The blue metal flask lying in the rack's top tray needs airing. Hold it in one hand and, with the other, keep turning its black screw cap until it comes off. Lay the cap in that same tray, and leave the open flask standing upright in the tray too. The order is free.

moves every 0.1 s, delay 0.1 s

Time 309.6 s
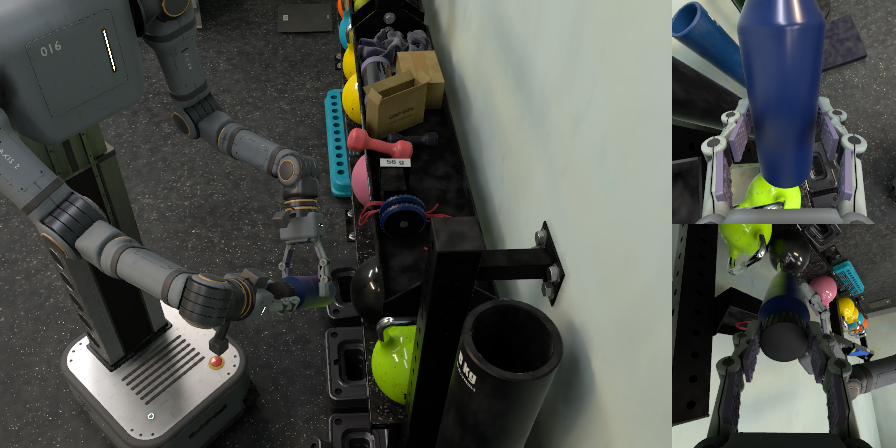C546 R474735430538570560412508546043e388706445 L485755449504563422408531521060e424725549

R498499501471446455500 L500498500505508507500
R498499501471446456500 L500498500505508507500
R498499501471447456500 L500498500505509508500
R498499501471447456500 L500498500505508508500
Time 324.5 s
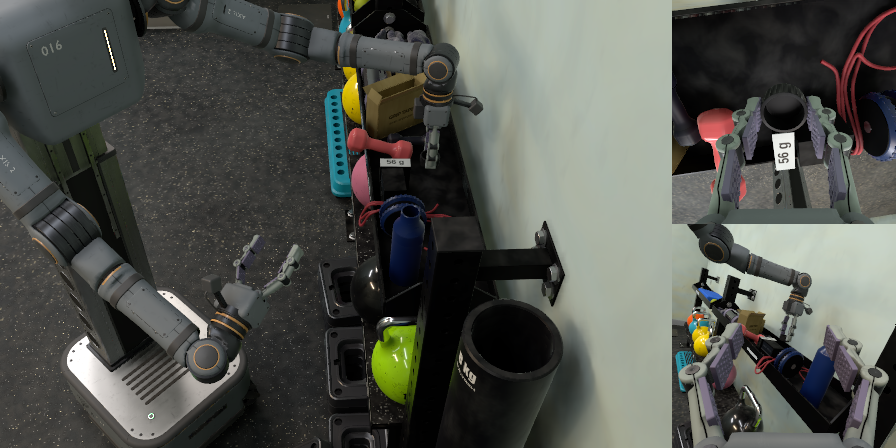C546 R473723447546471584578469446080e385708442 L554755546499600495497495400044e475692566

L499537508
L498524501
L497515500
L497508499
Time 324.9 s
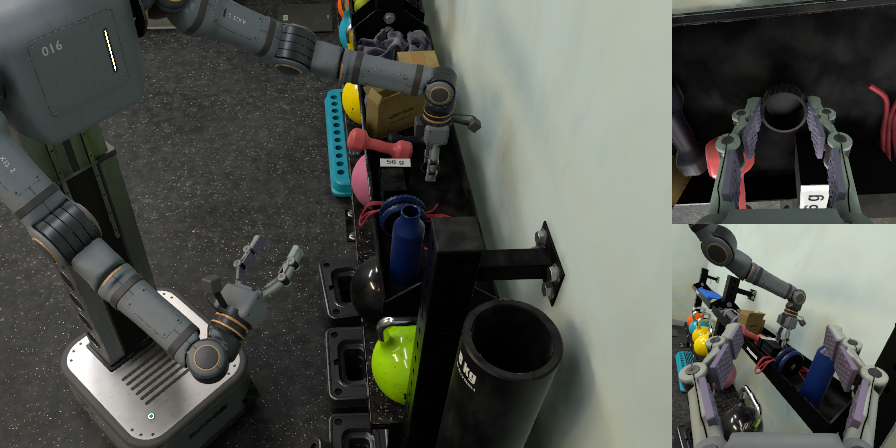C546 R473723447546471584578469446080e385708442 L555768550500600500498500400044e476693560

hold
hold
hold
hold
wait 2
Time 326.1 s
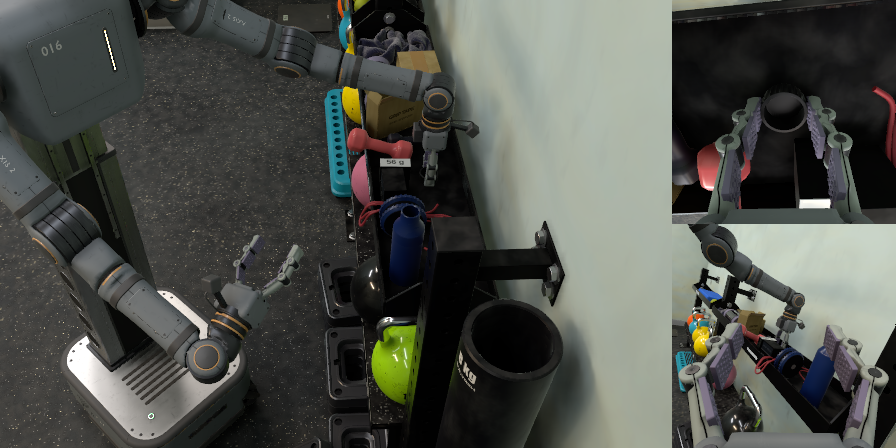C546 R473723447546471584578469446080e385708442 L555769549500600500498500400044e475694560

L498498501500500500520
hold
hold
hold
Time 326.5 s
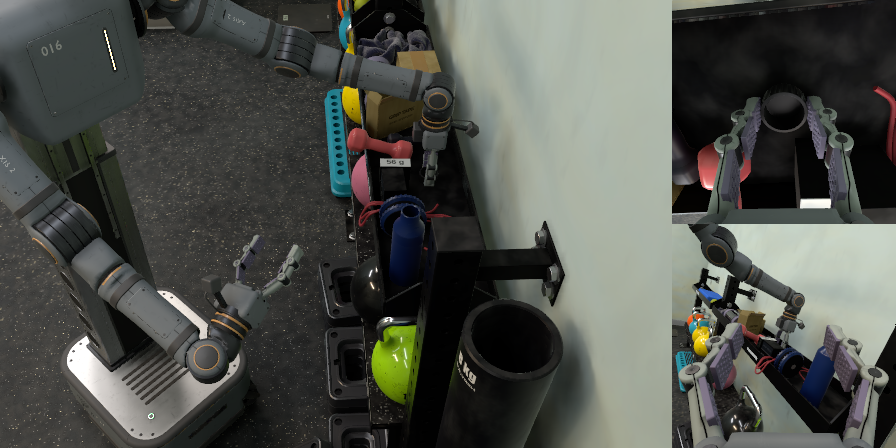C546 R473723447546471584578469446080e385708442 L555769550500600500498500400060e476694560

hold
hold
L498495500
L498489500
L498478500
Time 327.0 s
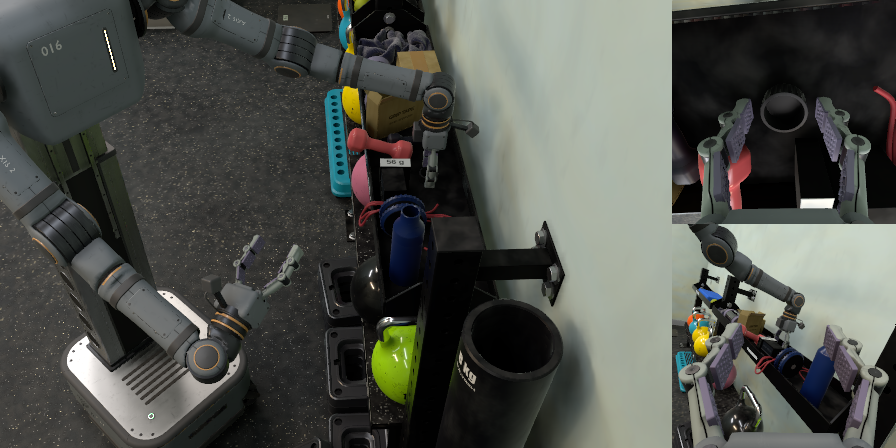C546 R473723447546471584578469446080e385708442 L555769550500600500498500400064e475694561

L497466500
L497453500
L497443500
L498440501
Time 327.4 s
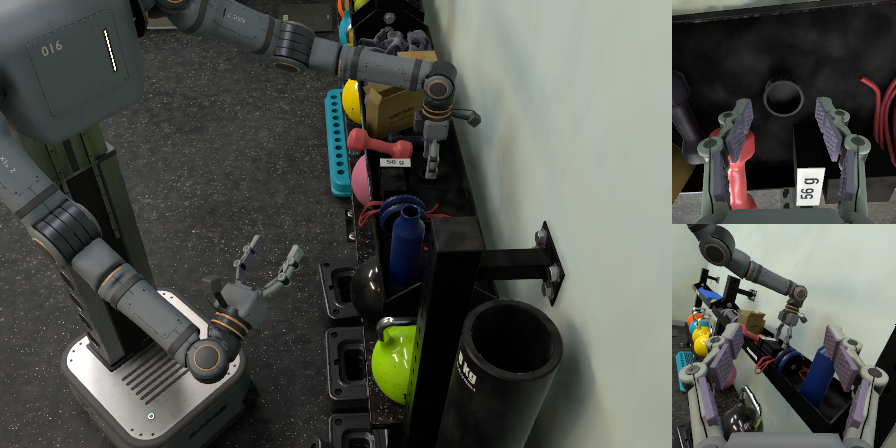C546 R473723447546471584578469446080e385708442 L555757549500600500498500400064e475692567

L498445501
L498459500
L498477500
hold
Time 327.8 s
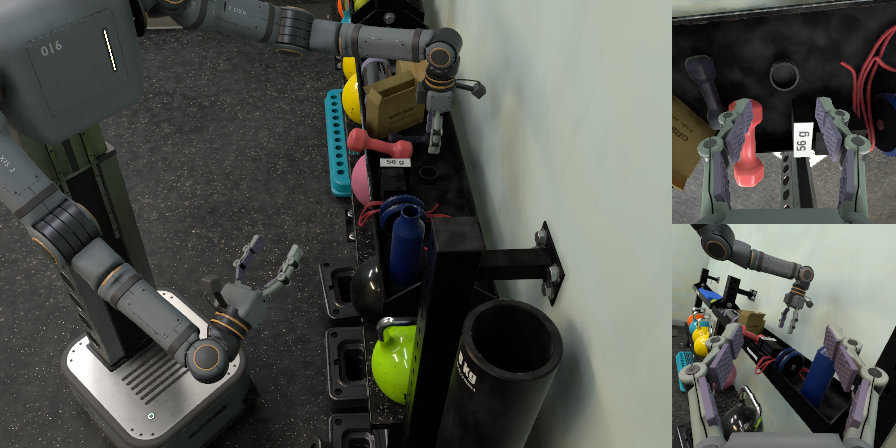C546 R473723447546471584578469446080e385708442 L555740549500600500498500400064e476687572

hold
L498498500
hold
hold
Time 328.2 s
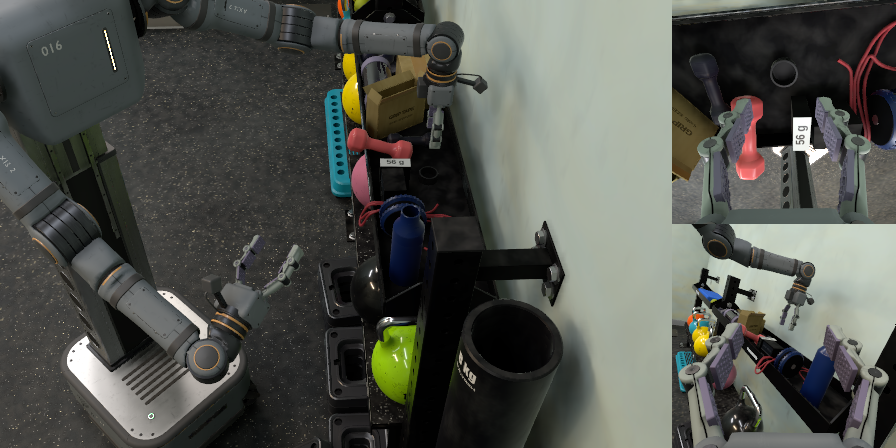C546 R473723447546471584578469446080e385708442 L555739549500600500498500400064e476687572

hold
hold
hold
hold
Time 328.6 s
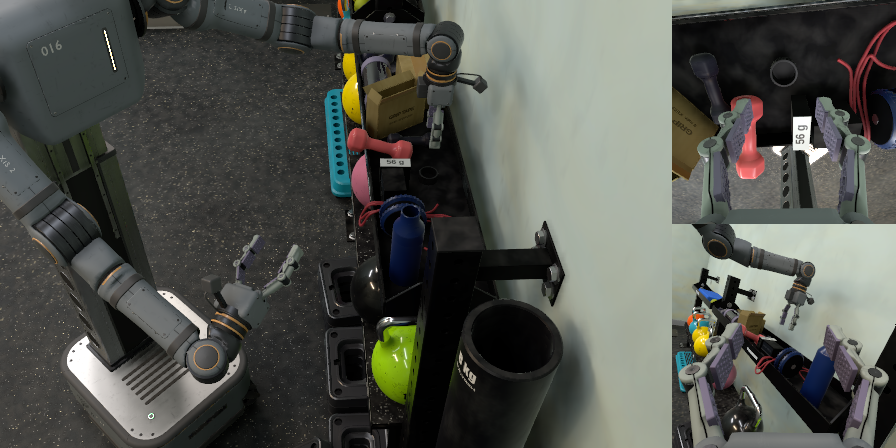C546 R473723447546471584578469446080e385708442 L555739550500600500498500400064e476687572

hold
hold
hold
hold
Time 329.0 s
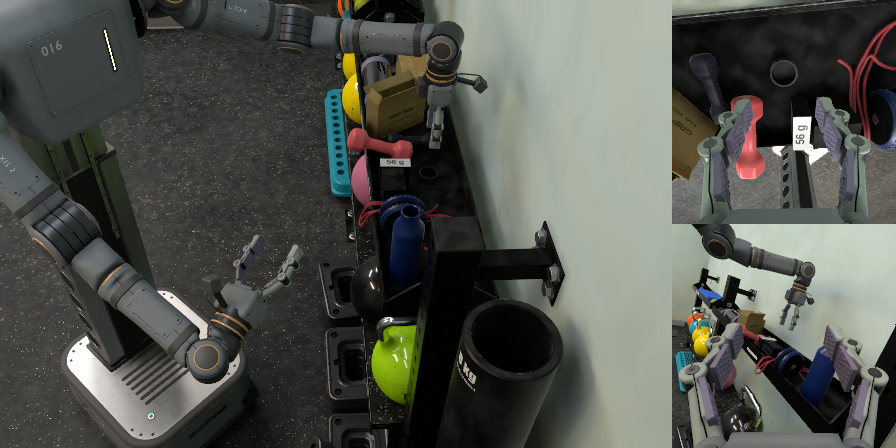C546 R473723447546471584578469446080e385708442 L555739549500600500498500400064e476687572

done
